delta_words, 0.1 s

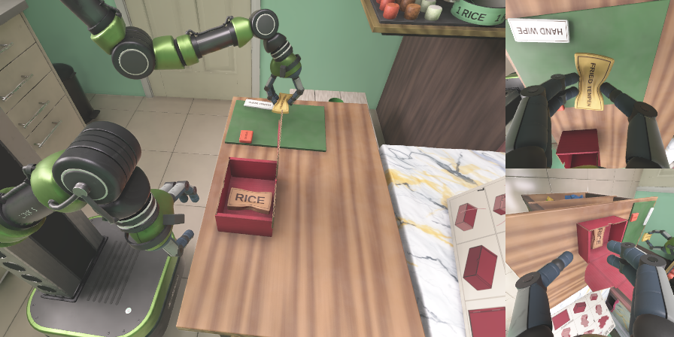R -124 472 298, 24 80 55, -2 -56 83, 49, tips 0 -34 145, 12 33 147, -12 33 146. L 93 561 787, 0 100 0, 95 0 -31, 31, tips 0 24 145, 12 -24 146, -12 -24 146. Base. Camera 663, -1 75 66, 100 1 0

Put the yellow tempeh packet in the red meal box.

R right 0 close 1t500500500i500500500m500501500 L left 1 up 1 near 3 tipaway 0 close 4t500499499i500502500m500502499 B500500500
